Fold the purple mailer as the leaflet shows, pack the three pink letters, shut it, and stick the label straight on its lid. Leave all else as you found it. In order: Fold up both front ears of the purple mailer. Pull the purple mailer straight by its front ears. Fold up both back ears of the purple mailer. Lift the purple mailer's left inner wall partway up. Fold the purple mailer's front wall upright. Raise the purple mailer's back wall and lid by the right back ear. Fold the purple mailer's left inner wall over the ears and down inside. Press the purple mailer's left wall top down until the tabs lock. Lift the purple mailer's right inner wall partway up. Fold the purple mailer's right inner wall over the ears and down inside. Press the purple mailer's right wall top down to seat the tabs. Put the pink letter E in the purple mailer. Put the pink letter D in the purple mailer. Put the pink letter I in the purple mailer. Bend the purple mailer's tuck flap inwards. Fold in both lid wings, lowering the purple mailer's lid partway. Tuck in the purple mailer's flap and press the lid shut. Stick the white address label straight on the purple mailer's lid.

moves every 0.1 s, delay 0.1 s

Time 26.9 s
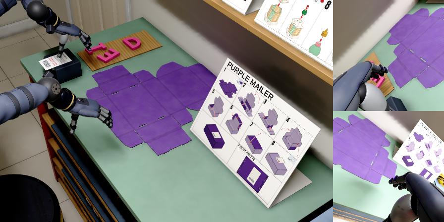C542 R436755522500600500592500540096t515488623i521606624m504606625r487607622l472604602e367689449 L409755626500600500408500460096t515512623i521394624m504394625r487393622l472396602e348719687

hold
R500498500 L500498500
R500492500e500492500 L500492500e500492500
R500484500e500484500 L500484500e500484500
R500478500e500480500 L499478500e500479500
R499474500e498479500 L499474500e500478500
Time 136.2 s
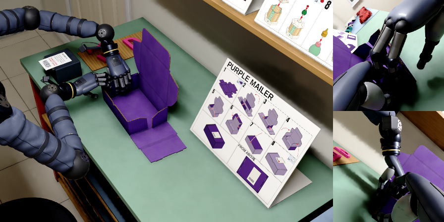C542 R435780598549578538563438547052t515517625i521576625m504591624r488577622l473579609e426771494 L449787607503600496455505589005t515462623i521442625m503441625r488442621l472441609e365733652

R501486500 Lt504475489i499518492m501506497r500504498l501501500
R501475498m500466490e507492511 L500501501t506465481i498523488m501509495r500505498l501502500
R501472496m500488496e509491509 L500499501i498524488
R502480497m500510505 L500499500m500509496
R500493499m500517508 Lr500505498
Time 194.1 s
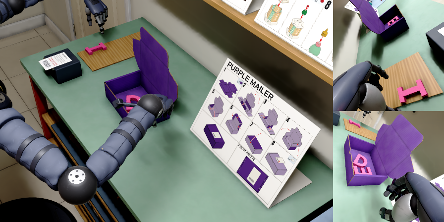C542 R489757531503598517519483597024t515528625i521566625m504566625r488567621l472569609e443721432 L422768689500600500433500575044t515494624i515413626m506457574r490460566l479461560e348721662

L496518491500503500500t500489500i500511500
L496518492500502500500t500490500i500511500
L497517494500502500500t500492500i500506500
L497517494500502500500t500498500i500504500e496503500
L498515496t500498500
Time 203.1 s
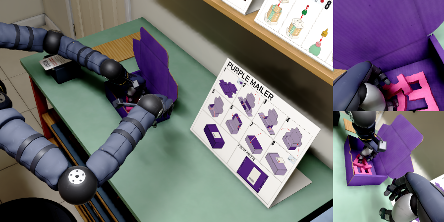C542 R489757531503598517519483597030t514522625i520575627m504560620r488563620l472568609e443721432 L470786590500600500434500425021t515478624i515428625m507457574r490460566l478461560e392742623

Rt501467498i495530497m502484462r502475455l508469468
Rt501476496i496519495m501495471r502487458l505478459
Rm500499486r501498476l501493469
Rm500499494r500502490
Rm500500495l499502494
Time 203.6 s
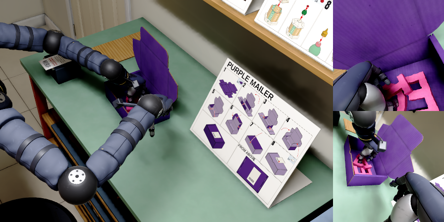C542 R489757531503598517519483597069t515488623i515601625m506543578r490539569l479538564e443721432 L470786590500600500434500425021t515478624i515428625m507457574r490460566l478461560e392742623

Rr500501497l500501497
Rl500501497
hold
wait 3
R497503508501506503500t500512501i500494500 L500479500i500501500
R495506516501513507500t500518501i500489500 L500457500t500490498i501510498m500500499r500500499l501500499
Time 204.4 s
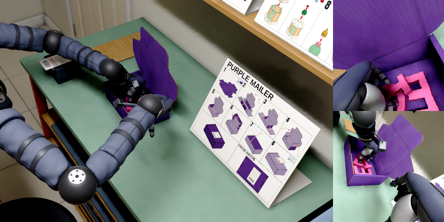C542 R489757531503598517519483597070t515488623i515601625m506544575r490540566l478539560e443721432 L470786590500600500434500425021t515478624i515428625m507457574r490460566l478461560e392742623

R494507519501515508500t500516501i500489500 L500448501501501499500t500498500i500503500m499500500r500501500l501500500
R494507519502515508500t500507501i500491500 L499450501502502498500t500491499i501509499r500500499l500500499e507476507
R494507519502516508500t500505500 L498450503503505496500t502479494i503520493m500500497r500500497l500500498e505468513
R493507519502516508500t500504500i500497500m500500499 L498450505505507495500t500499500i500502500m500500501r500499500l500501500e502464517
R493507519502515507500t500509500i500494500m500500497r500500498l501500498 L498450506506509494500t499509502i498490502r500500502l500500501e499469516
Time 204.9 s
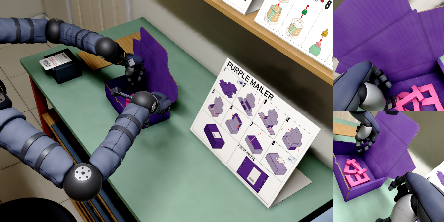C542 R486761541494598520547485587044t515506625i515586626m506544575r490540566l478539560e445723437 L470760590504600503432504427001t516466622i517442623m506457573r490460565l479461558e395730627

R493507518501515507500t500501500i500498500m501500500r499500500l501500500 L498451506506509493500i498486504r500500502e496473516
R494507518501516508500t500498500i500501500m500500501 L498451506505509493500
R494508518502516508500r500500501 L497451506506510493500
R494508518502515508500 L498451507506510493500
R494507518502515508500 L500453507506509493500
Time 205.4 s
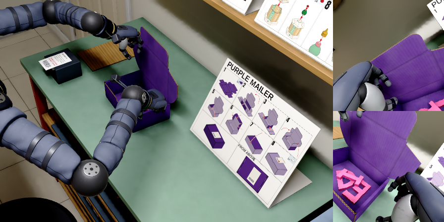C542 R482765551486595526572491569040t515509624i515585626m506544574r490540566l479539560e448728444 L469732594518598512422522442015t515474624i515433625m506457574r490460566l478461559e393714635

R494507518502516508500 L506461510505507494500
R494507517501515507500 L514471513503506495500e495484507
R496504511501509504500e503504511 L527485518502503497500e499490502
Re501498504 L535496521501501499500e503496496
R501500500500500500500 L524501513
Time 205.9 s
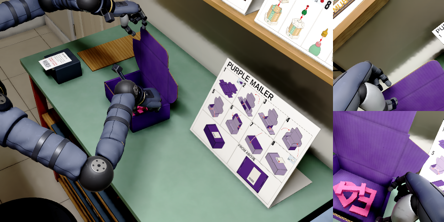C542 R479769560482592533587500548041t515508624i515585626m506544574r490540566l479539560e451733453 L476714601529594517418534454015t515475624i515433625m506457574r490460566l478461559e391705638

R500501499 L508502504
hold
hold
hold
hold
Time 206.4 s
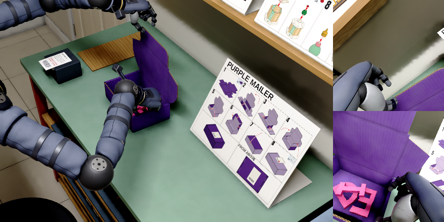C542 R479768560482592533587500548041t515508624i515585626m506544574r490540566l479539560e451733453 L482714604530594517418534454015t515475624i515433625m506457574r490460566l478461559e392705637

R502508499 L500509499t500495500i500504500
R502516499 L499519498
R501518500 L499523499i500505500
R501515500t499500500 L500521499t500497500i500505500
Rt498502500 L501513499t500497500i500505500
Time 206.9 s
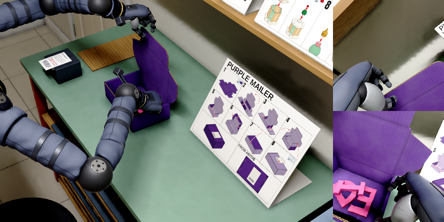C542 R480772560482592534587499549043t517506624i516585626m506544574r490540566l479539560e450734453 L482721604530594517418534454008t515470624i516437625m506457574r490460566l478461559e392710638

R499515500i499501500 Lt500497500i500505500
Rt496502500 Lt500497500i501505500
Rt496503501i498501500 Lt500497500i501506500
Lt500497501i501506500
Rt496504500 Lt500497500i501506499
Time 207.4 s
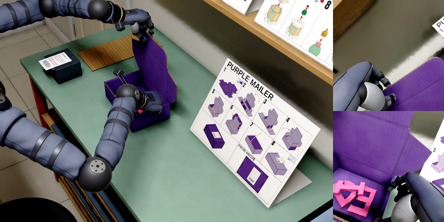C542 R480772560482592534587499549043t517507624i516585626m506544574r490540566l479539560e450734453 L482724603530594517418534454001t515466624i516444626m506457574r490460566l478461559e392711638

Rt497502500i499500500 Lt500496500i500504499
Rt498507500i500494500m500500499r500500499l500500499 Lt500494500i500501500
Rt499513500i501488499m500500497r500500497l500500497 Lt501494498i501506498m500500499
Rt499514499i501487499 L501502501500500499500t501489496i502514495m500500497r500500497l501500498
Rt499513500i500490500m500500497r500500497l501500497 L493504496504500494500t502484493i504520491
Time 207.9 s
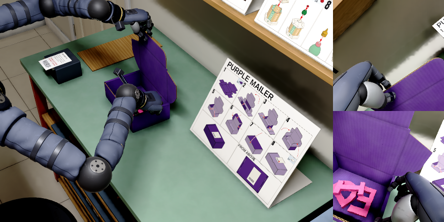C542 R480772560481592534587499549042t517507624i516584625m506544573r490540565l479539558e450734453 L481723603530594517418534454000t515462625i516447626m506457574r490460566l478461559e392711638

R499515500t498510500i499498500m500500497r500500497 L484506491507500488500i503518492m500500497r500500497l501500497
Rt497506500i499501500m500500497r500500497l500500498 L481509490508500486500t501483494m500500497r500500497e489510510
Rt497503500i499503500m500500497r500500497l500500498 L483512491508500486500i503517493m500500497r500500497l501500498
Rt497501500i499503500r500501499l500501499 L487515492508500486500m500500497r500500497l500500498
Rt497500500i499503500m501500500 L490518494509500486500
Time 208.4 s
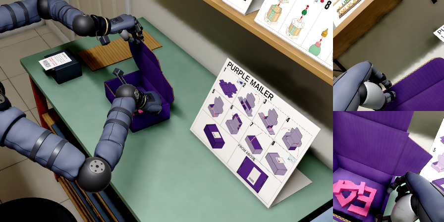C542 R479772560482592534587499549034t519512624i516579625m506544568r490540560l479540554e450734452 L473725598551581528429559460000t516460624i517448626m506457569r490460561l479461555e387717642

Rt497499500i499504500m500500502r500501502l500500502 L494521497509500486500t501486495i503519492m500500497r500499497l500500498
L497524499508500487500
Rt497498500m500500503r499500502l500499502 L501527501508500487500t502486495m500500497r500499498l500499498e496516498
Rr499500502 L504528502508500487500e497515497
Rt497497501i499504501m500500502r500500502l500500502 L507527504508500487500m500499498r500499498e497517496
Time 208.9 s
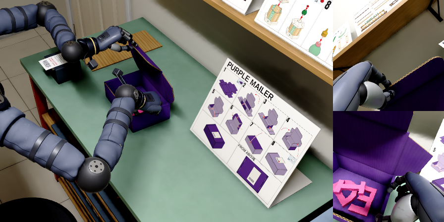C542 R479772560482592534587499549034t518512624i516580625m506544570r490541562l479540556e450734452 L469730596570560539448580470000t515458623i518446626m506457565r490459558l479460553e384723642

L508525504509500487500e498517495
Rm500500501 L510524505509499486500t501486494m500499499r499499499l500499499e500515494
Rr500500501 L512525506508500486500e502515491
Ri499505500m500500501 L513525507508500487500
L513524507508500488500
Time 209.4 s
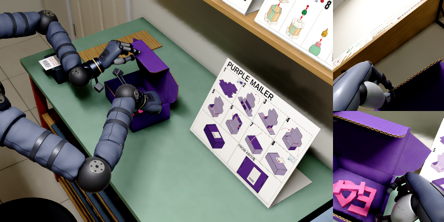C542 R480772560482592534587499549034t518512625i516579626m506544572r490541564l478540558e450734452 L472740598584528547476596486000t516461624i518447626m506455563r490458556l478459551e384733638

L510518505505500493500
hold
hold
hold
L497498498496500508500t500492497i500511496
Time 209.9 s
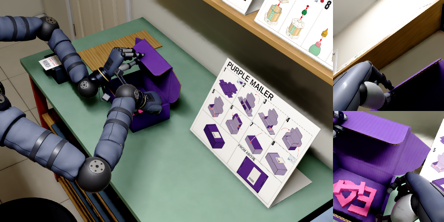C542 R480772560482592534587499549034t519512625i516579625m506544573r490541564l478540558e450734452 L474743599586515548487599492000t516461624i518446627m506455563r490458556l478459551e385735636

L492489495493500514500t500501500i500501500
L492482495492500516500t500501500i500498500e498483511
L494478497492499516500t501502500i501497500
L497476498492500516500t500504500i500496500
R500514500 L498476498492500515500t500508500i499488500m500501503r500501502l500501501
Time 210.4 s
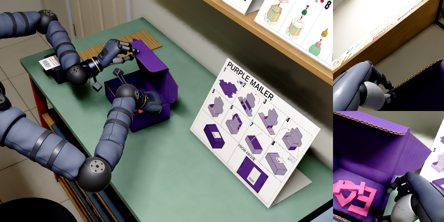C542 R480772560482592534587499549035t519511625i516578625m506544573r490541564l478540558e450734452 L470736597581538545467593481000t516463624i518446626m506455563r490458556l478459551e384729641

R500506500 L493480495494500511500t500513500i498480499m500501506r501503503l500501504
R500496500 L487485492495500508500t500509500i498486498m500500506r500501506l500501503e503490501
R500485500 L483487491496500507500i498495499m500502504r500500504l501501505e504489500
R500476500t499498500i500503500m500500502r500500502l500500501 L482487490497500507500m500500505r500500503
R499483500i500502500 L488492493498500504500m500500502r500500502l501501504
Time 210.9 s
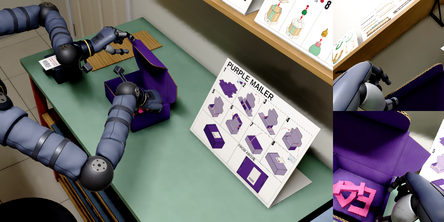C542 R480769560481592533587500549039t516510625i515583626m506544573r490541564l478540558e450733453 L464726593571558540449581472018t515475624i516429626m506457569r490460561l478460555e385723642

R499494500 Lm500500502r500500502l500500502
Rl501499501 Lm500500502r500500502
Lr500500502l500500501
Lr500500502
Lm500499501
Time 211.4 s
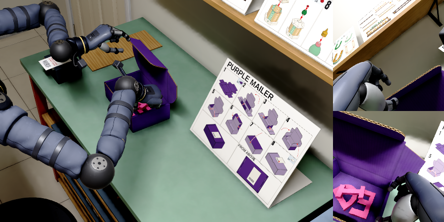C542 R480765560481592533587500549041t515508625i515585626m506544574r490541566l479539560e451731453 L461724592569562538446579470017t515476624i515430626m506457573r490460565l478461559e386722641

L499500500
R500500500
hold
hold
hold
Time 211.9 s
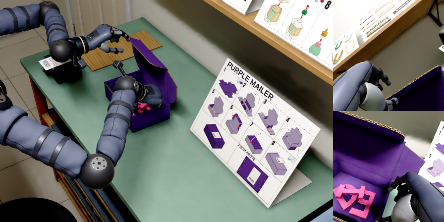C542 R480765560482592533587500548041t515508625i515585626m506544574r490541566l479539560e451731453 L461724592569561538446579470017t515476624i515430626m506456574r490460566l478461560e386722641

R505494494507502501500t500506500i500492500 L493503510492501498500
R510489488515505501500t500510500i500489500 L487506521485502496500
R511488486518506501500i500489500 L484506525483502496500e464511524
R510488486519505501500t500509500 L484506524483502496500e462509523
R511488486519505502500t500508500i500494500 L484507524482503495500e458506522
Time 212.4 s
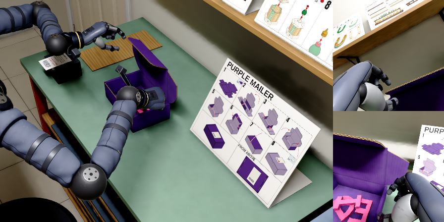C542 R484760556483583553591492542026t515518625i515574626m506544574r490541566l479539560e447732444 L456726600573564523449574455017t515476624i515430626m506456574r490460566l478461560e376726649

R512489486518505502500t500502499i500494499m500500499r500500499 L485507524482503495500
R512489487518506501500t500502500i500497500m500500499r500499500 L485507524483502496500
R511489487518506501500t500505499i500495499r500500499 L485507524483502496500
R511489488518505501500t501512498i501490498m500500498r500500497l500500498 L485508524483503495500
R512490489517505501500t499500500i499501500m500500501r499500500l500501500 L486508524483503495500
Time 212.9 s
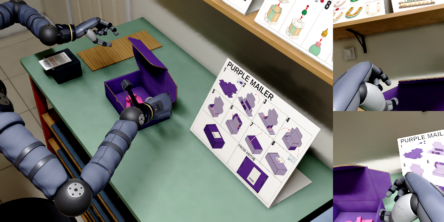C542 R490752549489559580594482527014t516526624i516567625m506543573r490540566l479539560e438733433 L448730612579561498452559435017t515476624i515430626m506456574r490460566l478461560e351729659

R513490492516505501500i499505501r500500501 L490508523484503496500
R516490497513504501500l500500501 L494508522485504497500e462489506
R525488510509503501500t500498500 L499510524484505497500e466488504
R532486521506502501500 L506513526484506497500e473492502
R522491517 L516516527484508497500e485497500
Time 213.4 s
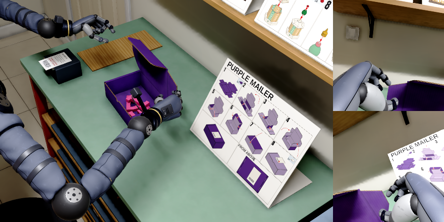C542 R503744551494537593596478515017t515524624i515569625m506544574r490540566l479539560e439737436 L445736625582550471449539423017t515476624i515430626m506456574r490460566l478461560e326724663

R508497506501500500500 L524517527484510497500
L528516525486511497500
L528515522488511497500
R500500500 L519510514492507498500
hold
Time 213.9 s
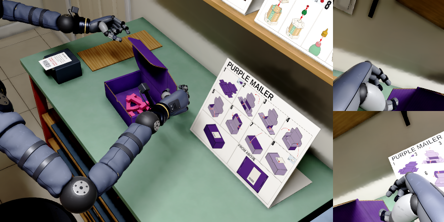C542 R505744553494536593596478515017t515524624i515569625m506544574r490540566l479539560e441736438 L458743636576536446437522426017t515476624i515430626m506456574r490460566l478461560e329728662

hold
hold
hold
hold
L501501500
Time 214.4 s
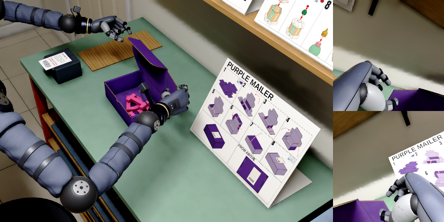C542 R505743553494536593596478515017t515524624i515569625m506544574r490540566l479539560e441736438 L458743636576536446437522426017t515476624i515430626m506456574r490460566l478461560e329728662

R500501500 L501501500
hold
hold
hold
R499503509t500505500i500495500 L508503494t500496500i500506500
R498507519500501500500 L515507488
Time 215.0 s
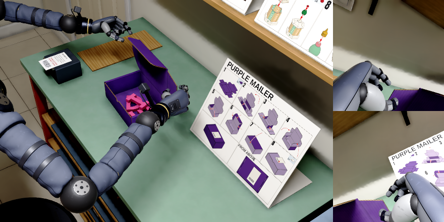C542 R505744553494537593596478515017t515524624i515569625m506544574r490540566l479539560e441736438 L458744636576536446437523426017t515476624i515430626m506456574r490460566l478461560e329728662

R499509523t500505500i500494500 L518509487t500496500i500507499
R499509520t500504500i500494500 L517509489t499496500i500507499
R498505512t500504500i500500499 L510505493i500501500
Rt500504500i500502500 Lt500496500
Rt500504500 L499499499t500496500
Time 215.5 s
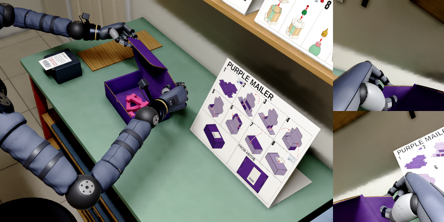C542 R504748563494537593597478514006t515531624i515561625m506544574r490540566l479539560e441746447 L466748631576536446437522426007t515470624i516439625m506456574r490460566l478461560e338734660

Rt500504500 Lt500496500
Rt500504500 Lt500496500
Rt500504500 Lt500496500
Rt500504500 Lt500496500
Rt500504500 Lt500496500
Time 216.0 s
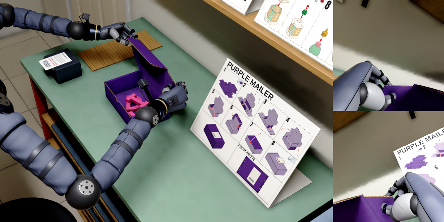C542 R504748563495537593597478514001t515538624i515564626m506544575r490540566l479539560e441746447 L466747631576536446437523426001t515463624i516438625m506456574r490460566l478461560e338734660

Rt500504500 Lt500496500
R499500501500501501500t500500499i500497499e500500500 L500500499500500501500t500496500
R494500500499506504500t500506498i501491498m500500498r500500499l500500499e491517505 L496500496497494503500t500499499i500503499e501496501
R488500498499511507500t499502500i500495500m499500500r499500500l501500500 L492499492494488504500t500494498i501509498m500500499r500500499l501500499
R486500497499514508500t500498500i500501500m500500501 L490499490494486505500t501488496i502514496m500500497r500500497l501500497
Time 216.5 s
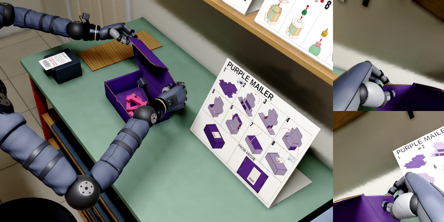C542 R503747563497537593598481511000t516542623i516561625m506544574r490540566l479539559e439748448 L466748630577537448439520423000t515458624i516438625m506456574r490460566l478461560e338733660

R486500497499515508500t501503498i501495498m500500499r500500499l500500499 L490500488493486505500t502485494i503516494
R485501499501514509500t502510495i502488495m500500497r500500497l500500497 L492501486492486504500m500500497r500500497l501500497
R483502501502514510500t501513495i502486495 L493502485491486503500m500500497r500500497
R482502503503514509500m500500497r500500497l501501497 L493502483491486503500m500500497l500500498e516513492
R482503505504514509500t502509497m500500497r500500497 L494502481490487502500i502516494m500500497r500500497l500500498e520514490
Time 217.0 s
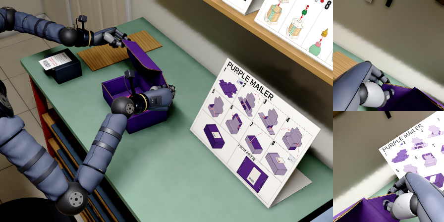C542 R496748561516538591599497484000t515546622i516559624m506544572r490540563l479539557e429765456 L461748625586537465461504408000t515454622i517441625m506456570r490460562l479461556e341738658

R482504508505514508500i502486495m500500497l501501498 L497503480490487500500t503491496m500500497l500500498
R482505511505513507500t504505498i503485494m500500497r500500497l500500498 L499504479491486499500t504493497m500500497r500499497l500499498e524528478
R483505512505513507500 L501505479492486499500e525534471
R485506512505514506500t502507497i502486495m500500497r500501497l500500498 L502506481492486498500t503490496m500500497l500499498e524536466
R487506512505515504500e482512534 L503506484494485498500r500499499e524535462
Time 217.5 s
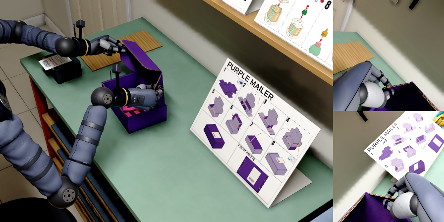C542 R488748562536533587590513459000t516545622i517559624m506544568r490540559l479540554e418776472 L458748617593533484488488402000t515455623i516442624m506456566r490459558l479460553e352749649

R489506512504516503500t501510496m500500497r500501498l500501498e487507530 L504506486495484498500t502486495i502513495m500499498l500499499e524532459
R490506512504515503500e488505530 L505506486496484498500e523528457
R490507511504514503500e485505529 L505507486496485498500r499499499e519525458
R489511506i502488496m500501498r500501499l500501499 L499511488e504522468
R487515501 L493515490e488520479
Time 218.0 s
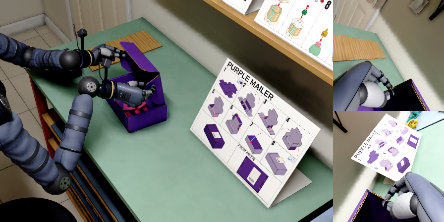C542 R483749566559528576573522435000t516544623i516559624m506544564r490541557l478541551e410780488 L458749611595528510516478404000t515456623i516442624m507455563r490458557l478459551e363765628

R486518498500497501500 L490518491499503501500e480518484
R488519497500496501500 L491519492500504501500e477517486
R491520497499496500500 L492520494502503500500e477515488
R492522497498497498500 L493521496503502499500t504485494r500499499e478510494
R493522496498497496500 L493521497504503499500
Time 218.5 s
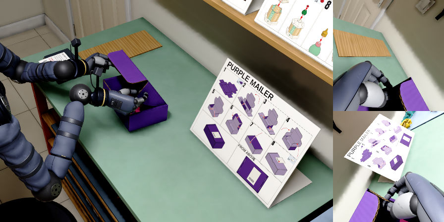C542 R476757562559527576574520436000t515544623i517558624m506545562r490542556l478542551e402783479 L451758607596527510516480403000t514457624i516443624m507455563r490458556l478459551e351775619

R493521495499497495500 L492520497505503499500
R493521495499498495500t503512495r499501500 L492520497505502499500
R494520496498498496500 L493519498505502499500
R496514498498498497500 L495512498t506485494i502513496
L498505499501501500500
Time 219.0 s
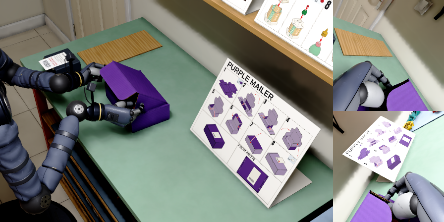C542 R473766559559523577577512437000t515543623i517557624m506545562r490543556l478542551e396784471 L447767606597523509513488402000t514457624i516443624m507455563r490457556l478459551e343777620

Rt503514494i501491497
hold
Rt503511496i501493498 Lt504488496i502509497
Rt502508497i500495499 Lt501496499i500503499
Rt503506498i500497499 Lt500501500i500499500
Rt502505499i499499500 Lt500502500i499498500
R500502500t502504499m500500501 Lt500503500i499497500
Rt501503499i499500500r500500501l501500501 Lt500504500i499496500
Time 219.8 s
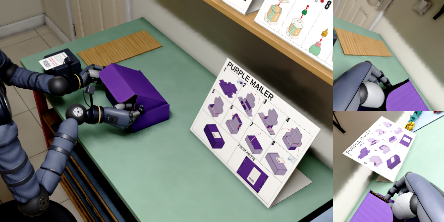C542 R473767559559523577578511438000t516542623i516558624m506545562r489543556l478542551e396784470 L446768606597523509512489401000t515459624i516442625m507455563r490457556l478459551e342777620

Rm500500502l501499502 Lt500515500i499486500m500502503r500502504l500501502
Ri500499500m500499503r500499502 Lt500515500i499488501m500501504r500501504l501502505
Rt499503499 Li500494501m500501508r500502507l500501504
Rm500500502r500499502l500500501 Lm500501507
Rm500500502l500500501 Lm500500506r500499503l500500502
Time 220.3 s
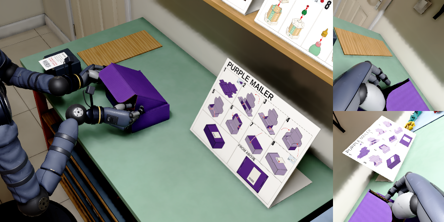C542 R473768559559524578578511438000t517542623i516559625m506544565r490542558l478541552e396784469 L447768606597523509512488401017t514475624i515429625m507456568r490459561l478460555e342777620

Rl501499501 Lm500500502r500500502
Ri500499500l501499501 Lm500499502r500500502
Rr500500501 L500500501l501500502
Rm500500501 Lt501500500r500500501
Rt498503499 L499500502
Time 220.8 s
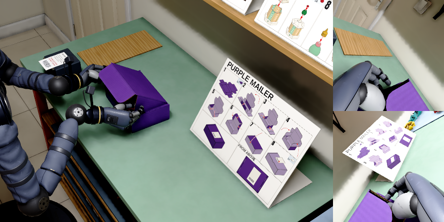C542 R473768559559524578578511438000t517542624i516559625m507544567r490541560l479540554e396784469 L447768606597523509512488401019t514476624i515430626m507456574r490459565l479460558e342777621

Ll500501501
L499500501
L499500500
L498500499
L495500497
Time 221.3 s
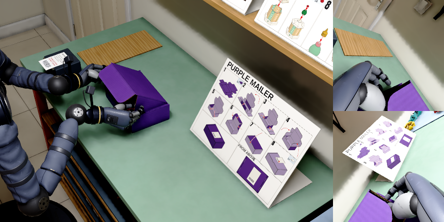C542 R473768559559524578578511438000t516542624i516559625m507544568r490541560l479540554e396784469 L446768607597523509512488401019t515476624i515430626m507456574r490459566l478461559e341776621

L488500493
L481499489
L477499487e481508488
L479499488e481508487
L487499493e490504493
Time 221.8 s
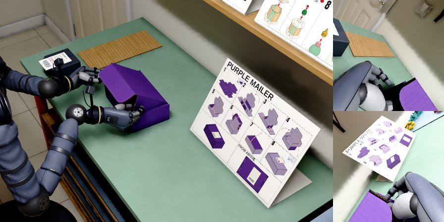C542 R473768559559524578578511438000t516542624i516559625m507544568r490541560l479540554e396784469 L437768602597524509512488401019t515476624i515430626m507456574r490459566l478461559e335779618

Le497501499
hold
hold
hold
L493498511t500504500i500496500
L487496522t500512500i500488500
